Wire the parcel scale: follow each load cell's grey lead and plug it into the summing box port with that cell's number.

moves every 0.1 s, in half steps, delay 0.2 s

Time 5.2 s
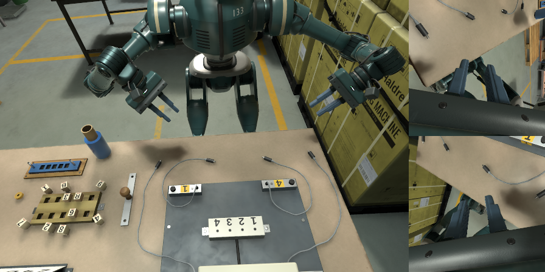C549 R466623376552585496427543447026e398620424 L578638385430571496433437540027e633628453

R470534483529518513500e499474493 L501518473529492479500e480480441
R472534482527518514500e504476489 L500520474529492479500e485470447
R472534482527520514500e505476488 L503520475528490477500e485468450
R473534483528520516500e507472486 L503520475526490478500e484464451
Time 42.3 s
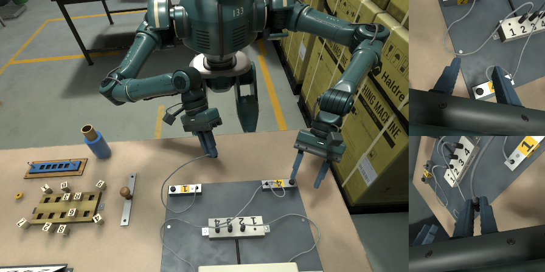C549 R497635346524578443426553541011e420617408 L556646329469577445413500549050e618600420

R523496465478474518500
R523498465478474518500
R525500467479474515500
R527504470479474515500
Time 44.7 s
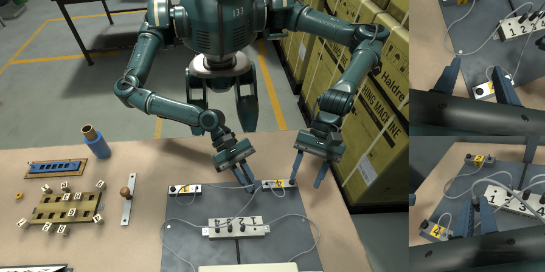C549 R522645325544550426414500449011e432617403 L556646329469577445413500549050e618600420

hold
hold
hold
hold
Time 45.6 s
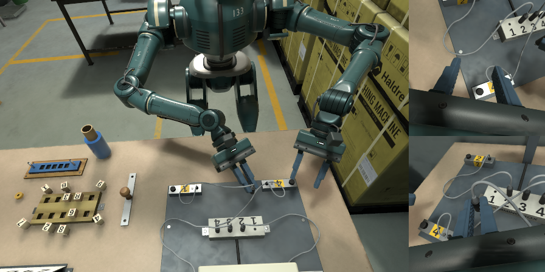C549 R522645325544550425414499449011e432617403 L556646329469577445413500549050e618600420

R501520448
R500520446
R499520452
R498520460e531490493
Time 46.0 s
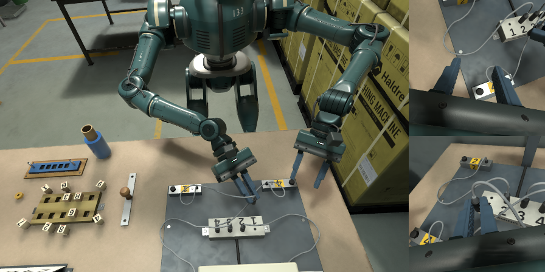C549 R522649316544550425414500449011e439617402 L556646329469577445413500549050e618600420

R499520467e527492496
R498518473e526504500
R499518483e518506500
R501516492
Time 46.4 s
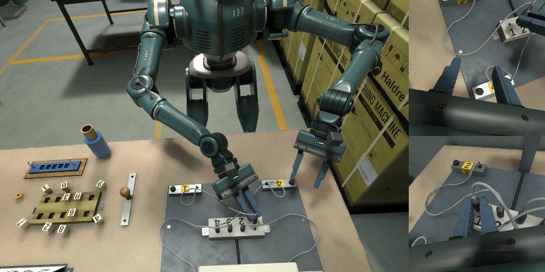C549 R522653307544550425414500449011e446617401 L556646329469577445413500549050e618600420

R500512497
R500512500
R500510500
R500510500
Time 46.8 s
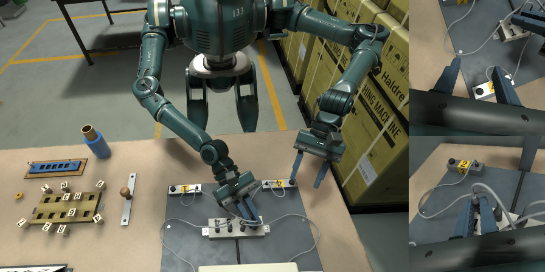C549 R522657305544550425414500449011e447618401 L556646329469577445413500549050e618600420

R500512500502498499500
R498516501503498500500
R497520503
R496524501503502503500
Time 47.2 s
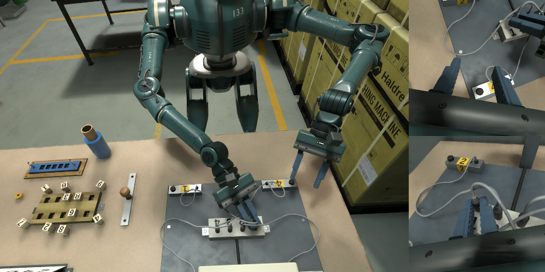C549 R522659305545550426414500448011e448619401 L556646329469577445413500549050e618600420

R496524501504502502500
R494530502505502503500
hold
R494532502 L500504497
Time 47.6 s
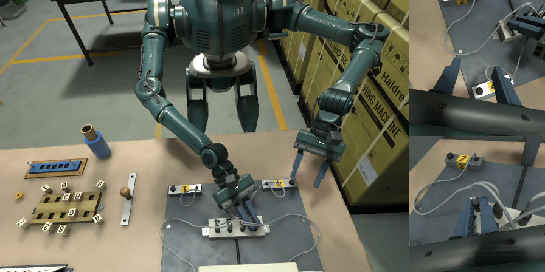C549 R522660305545550426414500448011e449620402 L556646329469577445413500549050e618600420

hold
hold
R494536502508500504500
hold
R496528501
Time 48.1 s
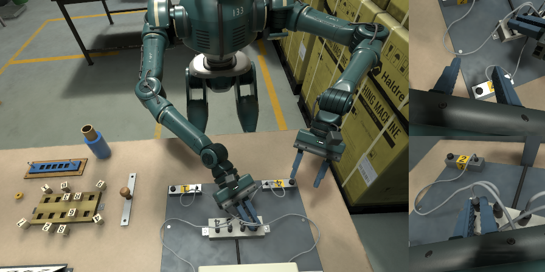C549 R522660305545549425414500448011e449620402 L556646329469577445413500549050e618600420

R496516501505502503500
R498506501501502502500
R500496500
R500494500
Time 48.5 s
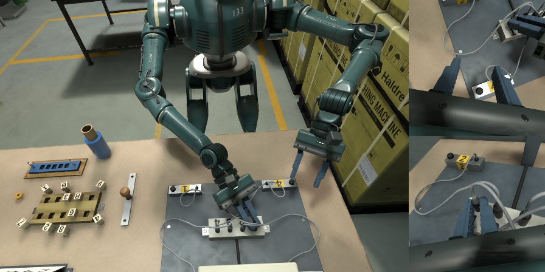C549 R522660305545550426414500448011e448620402 L556646329469577445413500549050e618600420

R500494500500500500500
hold
hold
R498506501500500500500
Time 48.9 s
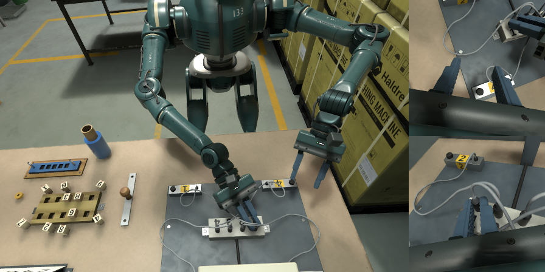C549 R522660305544550426414500449011e448619401 L556646329469577445413500549050e618600420

R498516501501500502500
R498520501
hold
R498512501
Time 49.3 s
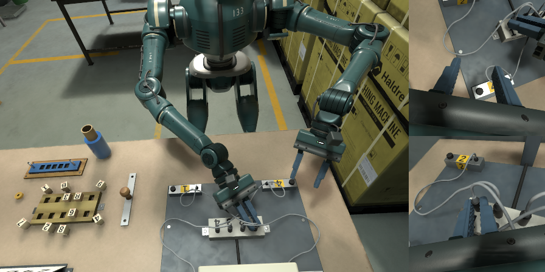C549 R522660305544550425414500449011e449620402 L556646329469577445413500549050e618600420

R498506501503500500510
R498506501503500500506
R500502500
hold
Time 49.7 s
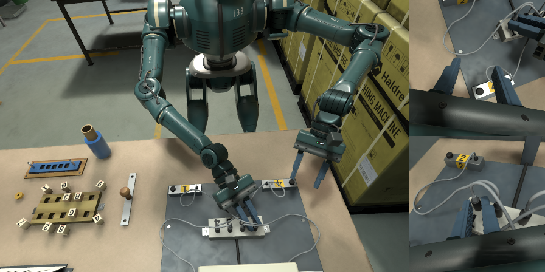C549 R522661305545550426414500449017e448620402 L556646329469577445413500549050e618600420

R498500501
R491492515
R481480531
R471472544508500504500
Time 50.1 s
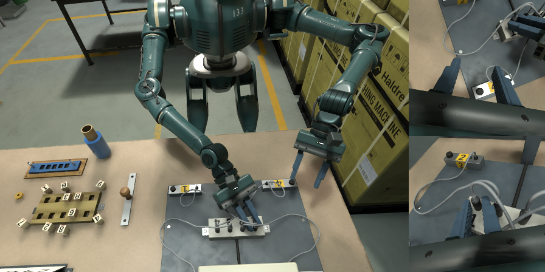C549 R521660307544551426414500449017e446620402 L556646329469577445413500549050e618600420

R465468552516500510500e440462500
R465468552521500514500
R465472549524500514533
R467476542523500512500
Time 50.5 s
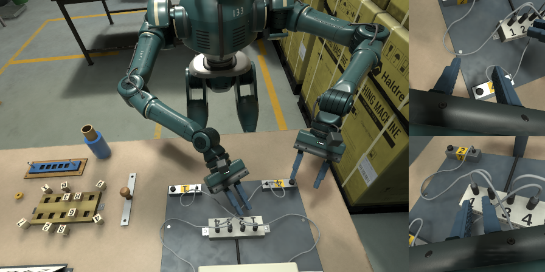C549 R514653317541560431414500449017e433614402 L556646329469577445413500549050e618600420

R471476537520500512500
R477480529516498510500
R481484524514498507500
R486488517509500505500
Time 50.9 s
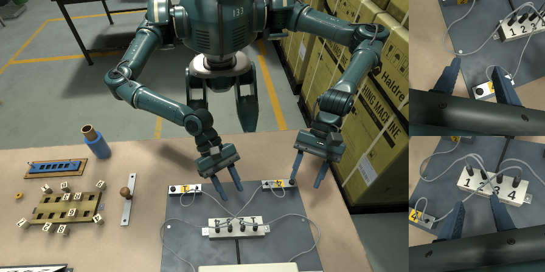C549 R507648325535573441414500449049e428607403 L556646329469577445413500549050e618600420

R490492510507500505500
R495496504504500502500
hold
hold
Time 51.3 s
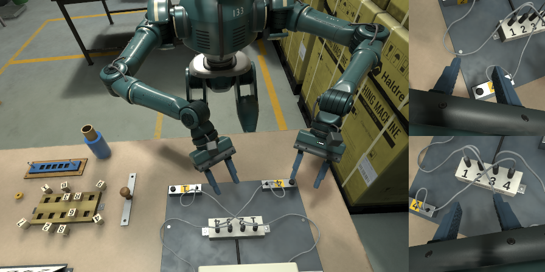C549 R505646328533577445414500448050e426604403 L556646329469577445413500549050e618600420

hold
hold
hold
hold
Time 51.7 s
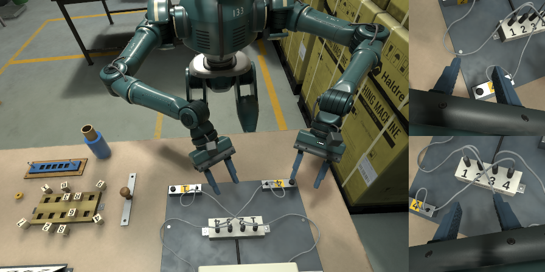C549 R505646328533577445414500449050e426604403 L556646329469577445413500549050e618600420

hold
hold
hold
hold
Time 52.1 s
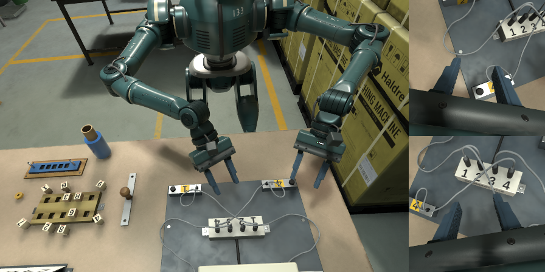C549 R505646328533577445414500449050e426604403 L556646329469577445413500549050e618600420

done
